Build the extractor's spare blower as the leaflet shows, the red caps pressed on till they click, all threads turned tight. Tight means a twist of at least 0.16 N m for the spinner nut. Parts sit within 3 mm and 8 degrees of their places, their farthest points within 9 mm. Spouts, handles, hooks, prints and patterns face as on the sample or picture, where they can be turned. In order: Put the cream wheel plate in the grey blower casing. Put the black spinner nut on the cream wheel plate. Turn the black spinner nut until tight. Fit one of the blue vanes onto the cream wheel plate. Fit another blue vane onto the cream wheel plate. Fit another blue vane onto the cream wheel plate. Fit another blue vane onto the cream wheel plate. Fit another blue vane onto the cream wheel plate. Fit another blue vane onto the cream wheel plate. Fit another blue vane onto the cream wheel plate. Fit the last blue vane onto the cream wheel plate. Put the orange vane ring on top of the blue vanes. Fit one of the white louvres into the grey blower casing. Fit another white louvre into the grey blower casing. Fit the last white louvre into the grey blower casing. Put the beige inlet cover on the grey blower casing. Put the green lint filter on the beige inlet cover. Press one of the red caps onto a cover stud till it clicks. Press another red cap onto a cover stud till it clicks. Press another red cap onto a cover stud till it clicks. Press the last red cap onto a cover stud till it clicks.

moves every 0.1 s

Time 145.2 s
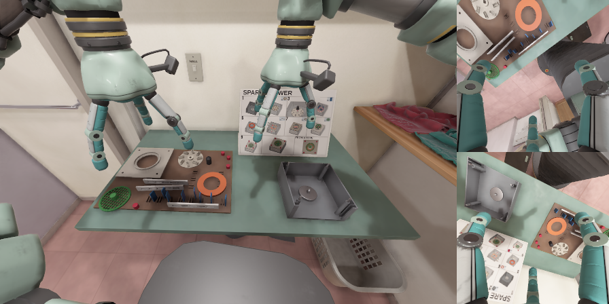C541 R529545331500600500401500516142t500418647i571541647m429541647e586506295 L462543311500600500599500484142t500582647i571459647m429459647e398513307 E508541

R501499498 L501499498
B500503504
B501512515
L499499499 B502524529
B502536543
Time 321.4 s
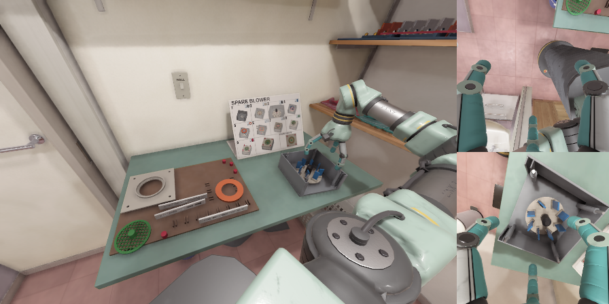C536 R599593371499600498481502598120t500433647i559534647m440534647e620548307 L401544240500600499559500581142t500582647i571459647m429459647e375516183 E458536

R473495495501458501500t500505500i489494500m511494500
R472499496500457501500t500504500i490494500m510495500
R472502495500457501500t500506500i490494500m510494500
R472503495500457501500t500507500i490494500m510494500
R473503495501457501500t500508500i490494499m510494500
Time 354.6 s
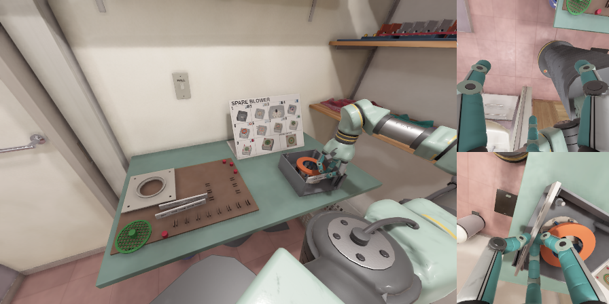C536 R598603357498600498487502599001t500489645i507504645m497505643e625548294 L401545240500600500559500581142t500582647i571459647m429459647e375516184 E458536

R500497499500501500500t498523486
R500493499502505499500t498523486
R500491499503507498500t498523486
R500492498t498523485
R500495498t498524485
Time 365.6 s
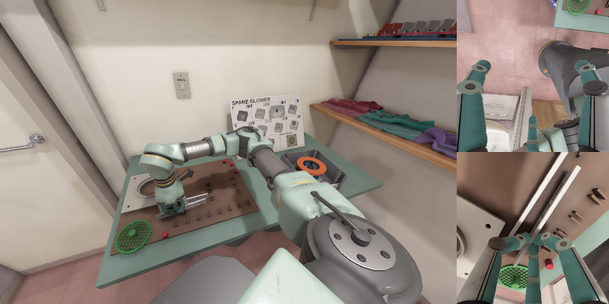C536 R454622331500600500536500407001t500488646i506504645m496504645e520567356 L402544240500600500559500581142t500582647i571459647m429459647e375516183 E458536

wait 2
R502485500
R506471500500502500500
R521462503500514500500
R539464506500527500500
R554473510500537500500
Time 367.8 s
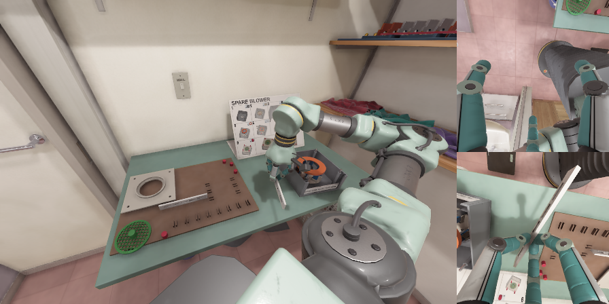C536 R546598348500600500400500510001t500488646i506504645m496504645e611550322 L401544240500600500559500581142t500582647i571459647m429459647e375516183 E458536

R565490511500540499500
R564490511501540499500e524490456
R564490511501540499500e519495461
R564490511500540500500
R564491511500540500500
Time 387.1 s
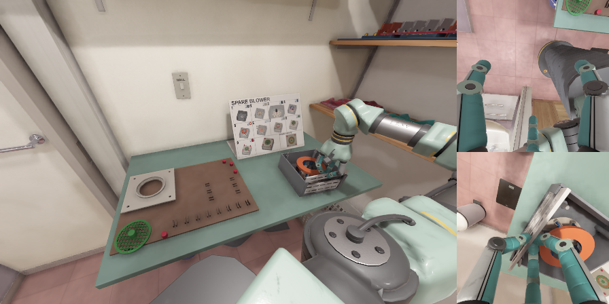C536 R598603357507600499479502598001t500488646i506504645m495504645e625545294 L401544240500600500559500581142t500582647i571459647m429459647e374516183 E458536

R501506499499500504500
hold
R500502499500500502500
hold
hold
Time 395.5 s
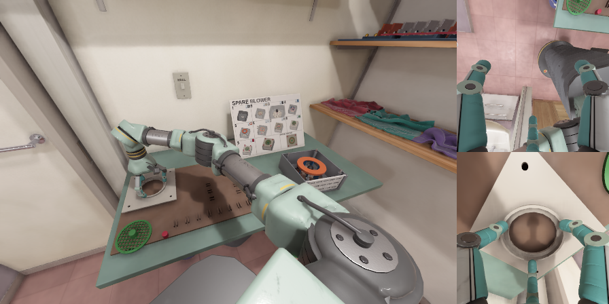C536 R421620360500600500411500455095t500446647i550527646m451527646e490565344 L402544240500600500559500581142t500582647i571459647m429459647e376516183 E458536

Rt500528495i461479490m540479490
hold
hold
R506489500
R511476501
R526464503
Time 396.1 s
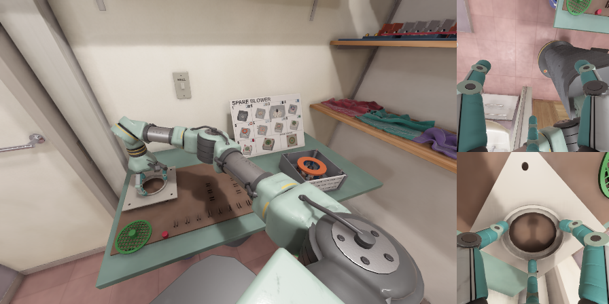C536 R423615360500600500411500455094t500447647i549527646m451527646e491563345 L402544240500600500559500581142t500582647i571459647m429459647e376516183 E458536

R541461504501501500500
R556468505
R562476506500501500500
R565484506499501500500
R565488507499501500500
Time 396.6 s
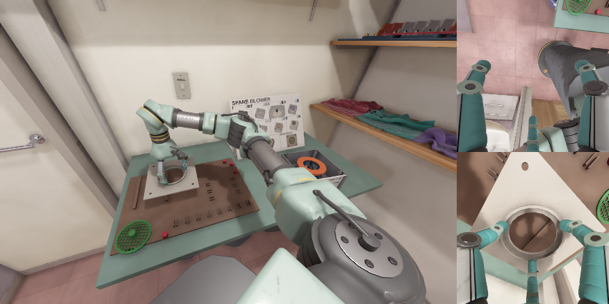C536 R447604362500600500410500456094t500447647i549527646m451527646e514557355 L402544239500600500559500581142t500582647i571459647m429459647e375516183 E458536

R565490507499501500500
R565491507e559501508
R566491506500501500500e559501504
R566491506500502499500
R565490506
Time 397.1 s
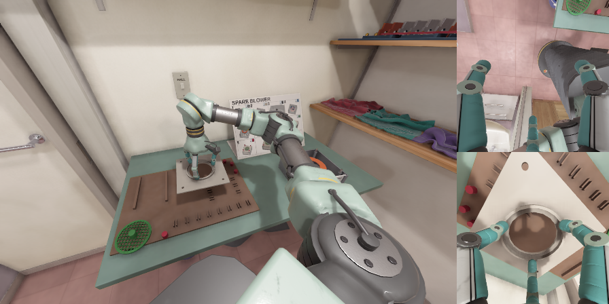C536 R477600365500600500409500458094t500447647i549527646m451527647e543557358 L402544240500600500559500581142t500582647i571459647m429459647e375516183 E458536

R565491506
R565491507500501500500
R565491506
R564490506500502500500
R564491506
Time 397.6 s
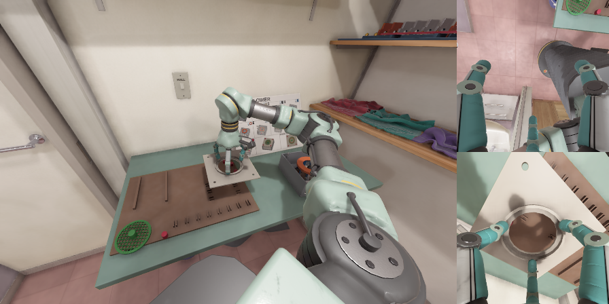C536 R506597368499600500409500460094t500447647i549527646m451527647e570555353 L402544240500600500559500581142t500582647i571459647m429459647e375516183 E458536

R565491506
R565491506500501499500
R565490506
R564491506500501499500
R564491506
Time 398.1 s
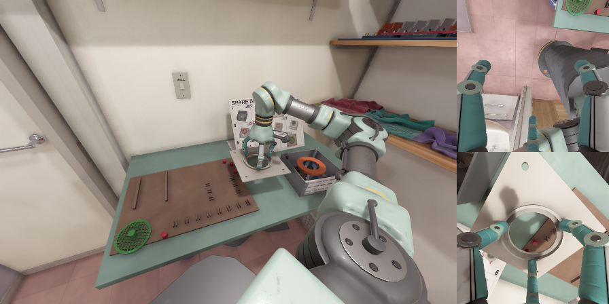C536 R535594372500600500408500461094t500447647i549527646m451527647e593553340 L401544240500600500559500581142t500582647i571459647m429459647e375516183 E458536

R564491506500502500500
R564490506
R565490506
R564491505500501499500
R564491505
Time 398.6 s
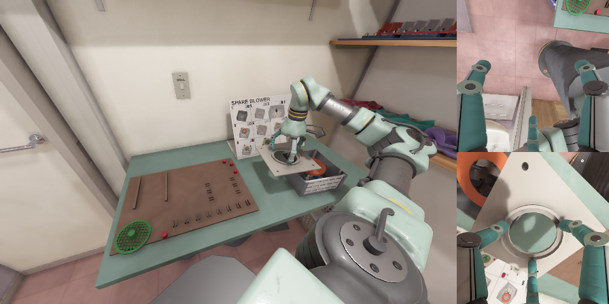C536 R561591374499600500407499462094t500447647i549527646m451527647e608554326 L401544240500600500559500581142t500582647i571459647m429459647e375516183 E458536

R564491506500502499500
R564493506e517491476
R563499506
R558506505
R541515503500501499500
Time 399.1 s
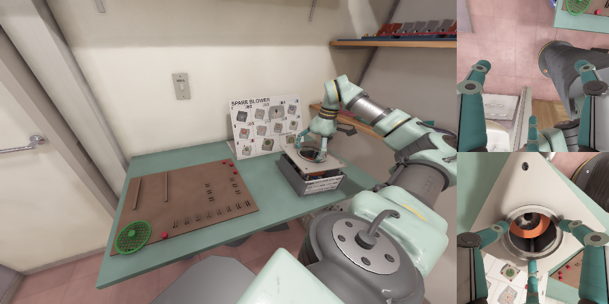C536 R592591378499600500407499464094t500447647i549527646m451527647e615552315 L401545240500600500559500581142t500582647i571459647m429459647e374517183 E458536

R522520501
R507516499
hold
R500500498501500500500
hold
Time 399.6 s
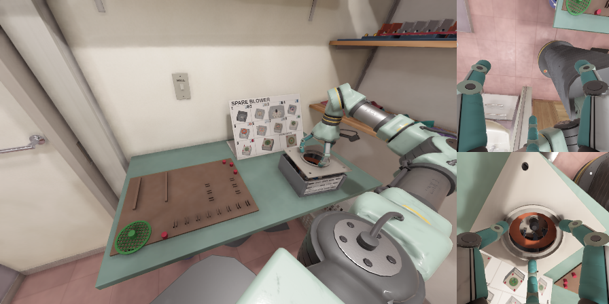C536 R595597378500600500406500465094t500447647i549527646m451527647e617553312 L401545240500600499559500581142t500582647i571459647m429459647e374517183 E458536

hold
hold
hold
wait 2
R499497498
R498497498
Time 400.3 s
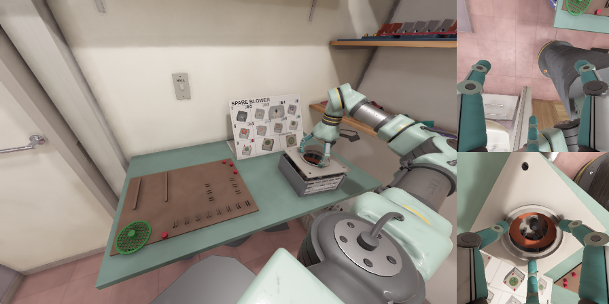C536 R595597378500600500406500465094t500447647i549527646m451527647e617553312 L401545240500600500559500581142t500582647i571459647m429459647e374517183 E458536

hold
hold
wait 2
R498499498
R497500498
R496502498
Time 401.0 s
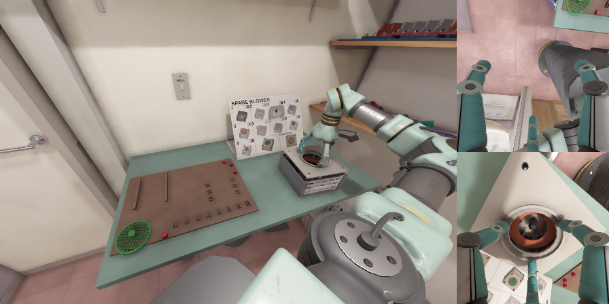C536 R594597378500600500406500465094t500447647i549527646m451527647e617553312 L401545240500600500559500581142t500582647i571459647m429459647e374517183 E458536

R497503499
R499504499
R500504498
R500504498
R500504498500500500500
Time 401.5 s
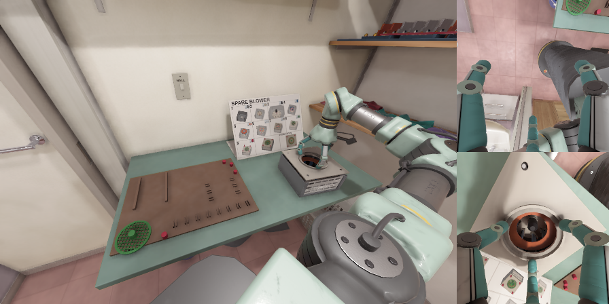C536 R594600378500600500406500465094t500447647i550527646m451527647e617553312 L401545240500600500559500581142t500582647i571459647m429459647e374517183 E458536

R500504499
R500504499
R500504499
R499504498
R500503498
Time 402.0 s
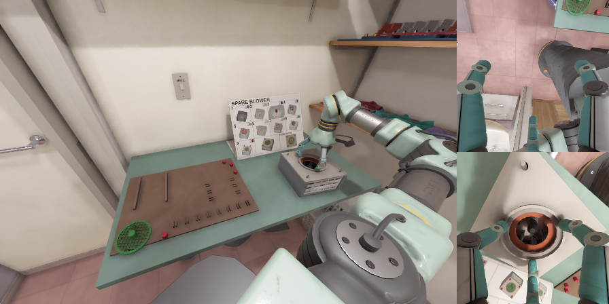C536 R594603378500600500406500465094t500447647i550527646m451527647e617554312 L401545240500600500559500581142t500582647i571459647m429459647e374517183 E458536

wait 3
Rt500526495i462480491m538480490
Rt500516498i474487496m526486496
Rt500503500i491496500m508497500
R499497498t500496500i500501500m499502500
R500493498t500495500i500502500
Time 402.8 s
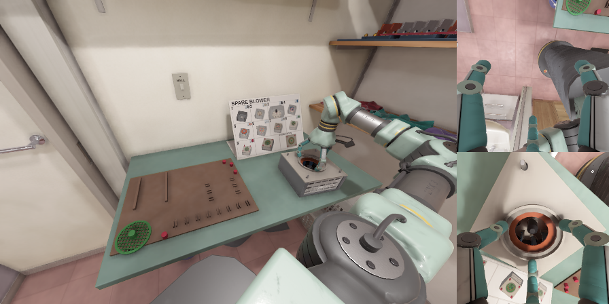C536 R593603378500600500406500465095t500445647i549527646m451527647e617554312 L401545240500600500559500581142t500582647i571459647m429459647e374517183 E458536

R500490499m499503500
R500491499t500498500m499501500
hold
hold
hold
R492488495500499500500t500505500i496497500m504498500
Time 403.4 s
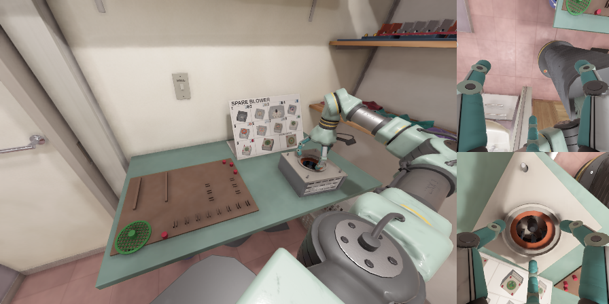C536 R594601378500600500406500465099t500442647i549529646m450529647e617553312 L401545240500600500559500581142t500582647i571459647m429459647e374517183 E458536

R482479491500497500500t500513500i489493500m510494500
R464479485500495500500m510494500e496501507
R451487479500493500500i489494500m510494500
R442496476500492500500t500508500i490494500m510494500
R440501474500492500500t500511500i490494500m510494500
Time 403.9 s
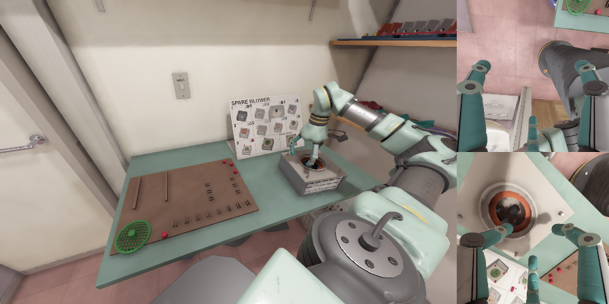C536 R578594371500600500409500458070t500455647i536521646m462522647e616553315 L401544240500600499559500581142t500582647i571459647m429459647e374516183 E458536

R439504474500492501500t500512500i490494500m510494500
R440505474500492501500t500512500i490494500m511494500
R440505474499492501500t500512500i491495500m510494500
R439505474499492500500t500507498i491495497m509495497
R439504474500492501500t500503500i498499500m502499500
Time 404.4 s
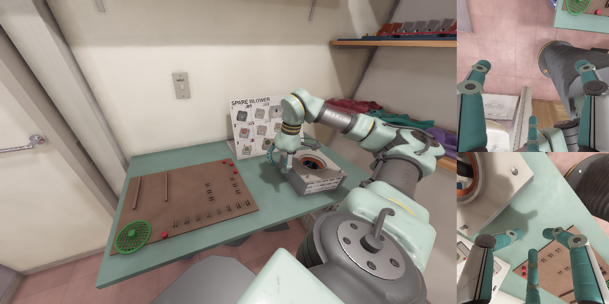C536 R553597362500600500415500448039t500472647i524514647m476514647e608554325 L401544240500600500559500581142t500582647i571459647m429459647e375516183 E458536

R439504474500492501500t500506498i493496498m507496498
R440504475500492501500t500515495i484491493m517490493
R440505474500492500500t500503499i497498499m503498499
R440505475500492501500t500496502i505503502m496503502e450500536
R440505474500492501500i510506505e445500535
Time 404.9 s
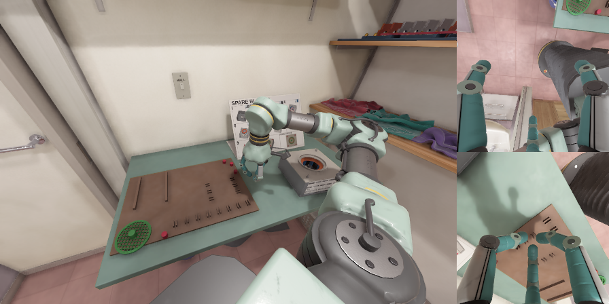C536 R523600350501600500423501436020t500480645i515509644m485509644e591554342 L401545240500600499559500581142t500582647i571459647m429459647e375516183 E458536

R440504474499493501500e441501533
R440504474500492501500e436501530
R440504475500492500500e432503527
R440505475500492500500
R440505475500492501500
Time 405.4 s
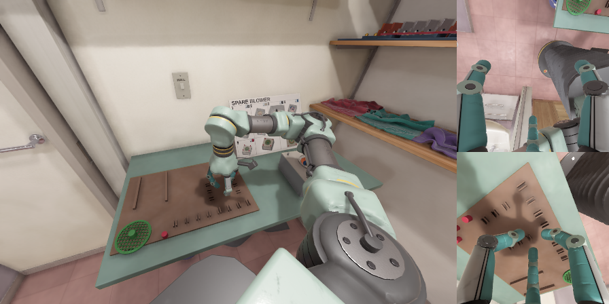C536 R498602340501600500430501428032t500475647i521512647m480512646e562554355 L402544240500600500559500581142t500582647i571459647m429459647e375516183 E458536

R440505474500492501500
R440504474500492501500
R441505474500492500500
R441505475500492501500
R441505475500492501500m499500500
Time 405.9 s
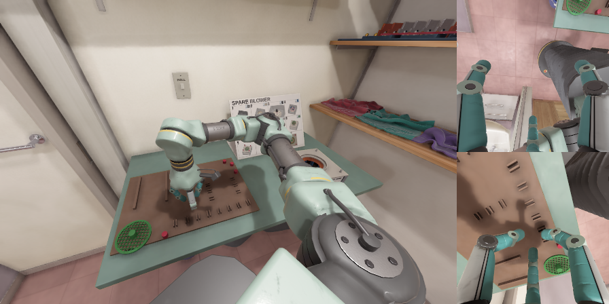C536 R468605328501600500441500419033t500475647i521512647m479512646e530557358 L402544240500600500559500581142t500582647i571459647m429459647e375516183 E458536

R441505475500492501500
R441505475500492500500
R441505475500492501500
R441506475500492501500
R443510476500493501500
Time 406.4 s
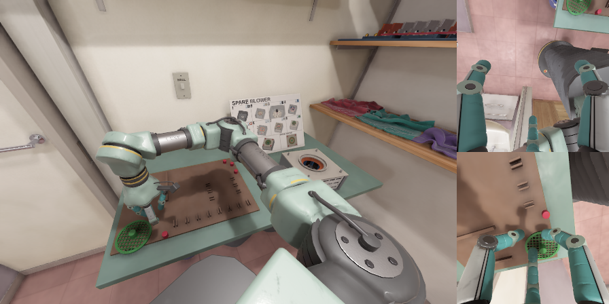C536 R441608318501600500451500413033t500475647i521512647m479512646e502557351 L402544240500600500559500581142t500582647i571459647m429459647e376516183 E458536

R447515478500493501500
R461521484500494501500
R477522490500496501500
R491515496
hold
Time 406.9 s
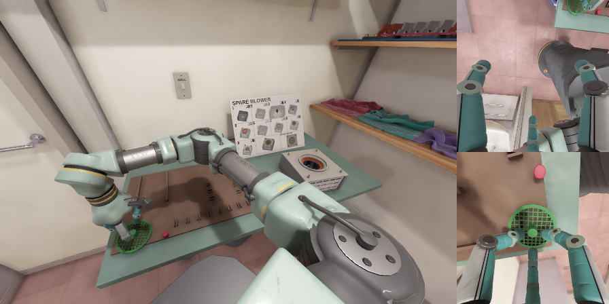C536 R424616311501600500459500409033t500475647i521512647m479512646e487562343 L402544240500600500559500581142t500582647i571459647m429459647e376516183 E458536

R501501500
hold
hold
hold
hold
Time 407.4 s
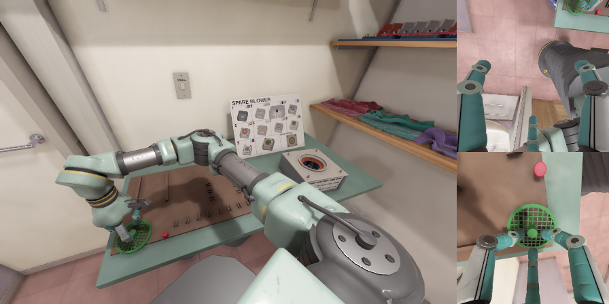C536 R424617311500600500459500409033t500475647i521512647m479512646e487562342 L402544240500600500559500581142t500582647i571459647m429459647e376516183 E458536

hold
R502498500
hold
R503498500
R503499501
R503499501
hold
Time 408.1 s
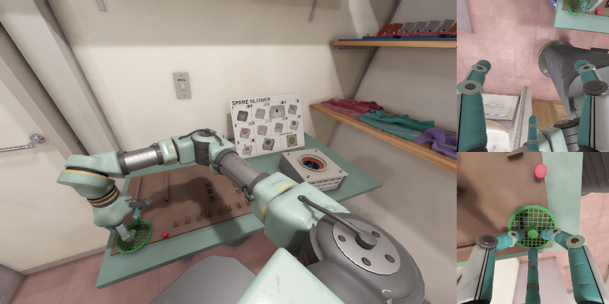C536 R424617311500600500458500409033t500475647i521512647m479512646e488562343 L402544240500600500559500581142t500582647i571459647m429459647e376516183 E458536

hold
hold
R502506500
R502514501
R503517501
R502514500
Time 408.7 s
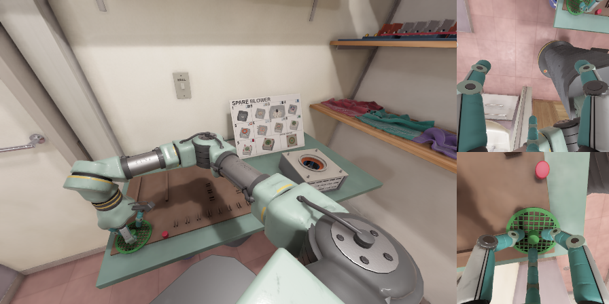C536 R425622312500600500458500409033t500475647i521512647m479512646e488565343 L402544240500600500559500581142t500582647i571459647m429459647e376516183 E458536

R501508500
R501503499
hold
hold
hold
Rt500504500i496498500m503498500
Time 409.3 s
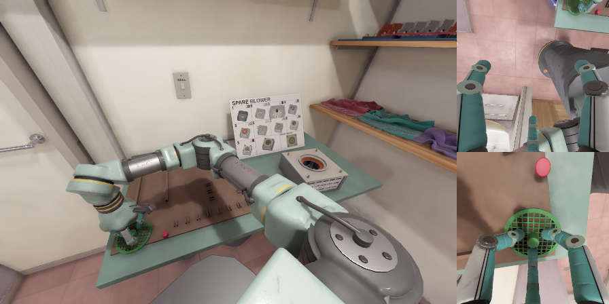C536 R425623312500600500458500409033t500475647i521512647m479512646e488566343 L402544240500600500559500581142t500582647i571459647m429459647e376516183 E458536

Rt500505500i496497500m504498500
Rt500505500i495497500
Rt500505500i495497500m504498500
Rt500505500i495497500m504498500
Rt500505500i495497500m504498500
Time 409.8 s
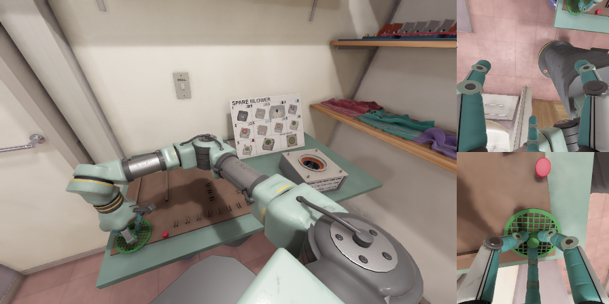C536 R425623312500600500458500409019t500483647i515508647m484510647e488566343 L402544240500600500559500581142t500582647i571459647m429459647e376516183 E458536

Rt500505500i495497500m504498500
Rt500504498i495497497m504497498
Rt500510494i486492491m513492492
Rt500517490i478487484m521487486
Rt500519489i476486483m523487484
Ri477487484m523488485
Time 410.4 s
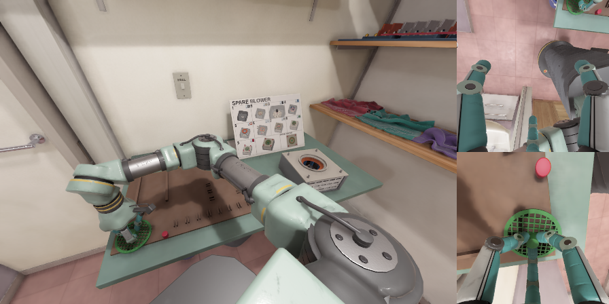C536 R425623312500600500458500409014t500485646i512507646m485508646e488566343 L402544240500600500559500581142t500582647i571459647m429459647e376516183 E458536

Rt500516492i481489488m520489488
Rt500512494i484491491m516491491
hold
hold
R502485501
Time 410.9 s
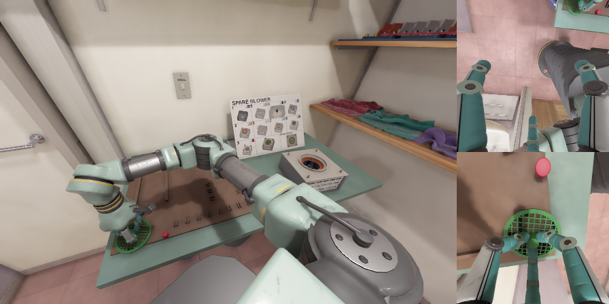C536 R425623312500600500458500409015t500485646i513507646m485508646e488566343 L402544240500600500559500581142t500582647i571459647m429459647e376516183 E458536

R506472502
R518460507500499500500
R532459512
R546465518500499500500
R554473521500499500500
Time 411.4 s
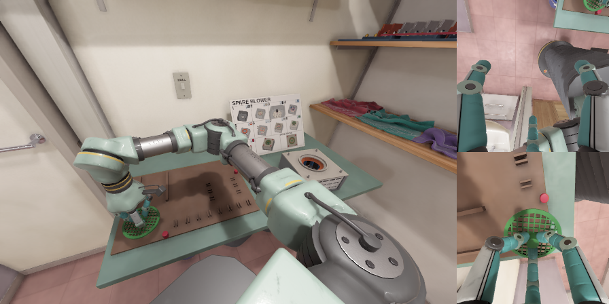C536 R436608316500600500460500409015t500485646i513507646m485508646e496557348 L402544240500600500559500581142t500582647i571459647m429459647e376516183 E458536

R559482523500498500500t500514493i482489488m518490489
R560487523t500516491i479488486m521489487
R561491523t500518490i477486484m523488485
R561492523500499499500t500516492i480488487m521489488
R561493524t500512494i484490490m516492491
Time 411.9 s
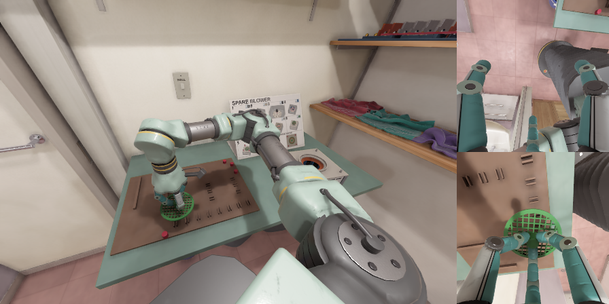C536 R460603325500600500461500408014t500485646i513507646m486508646e523553357 L402544240500600500559500581142t500582647i571459647m429459647e375516183 E458536

R560493524500498499500
R560492524
R560492523500498500500m516491491
R561492523
R560492523
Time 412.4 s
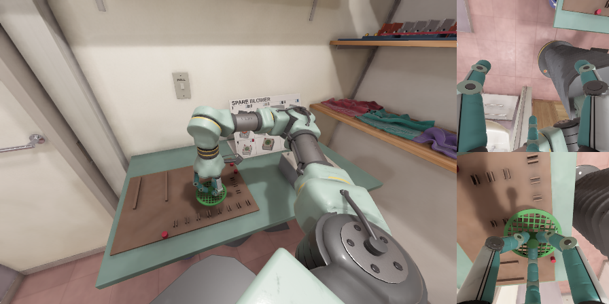C536 R490600337499600500464500407015t500485646i513507646m486508646e554551357 L402544240500600500559500581142t500582647i571459647m429459647e375516183 E458536

R560493523500499499500
R560493523500498499500
R560492523
R560492523
R560492523501499499500
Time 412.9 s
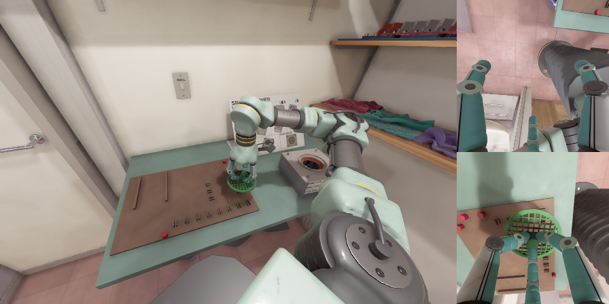C536 R517597348500600500465499406015t500485646i513507646m486508646e584551346 L402544240500600500559500581142t500582647i571459647m429459647e375516183 E458536

R560493523
R560492523500498499500t500513494i483490490m518491490
R560492523t500515492i481489488m520490488
R559492523t500517491i478488486m522488486
R559492523501499500500t500518490i477487485m523488485
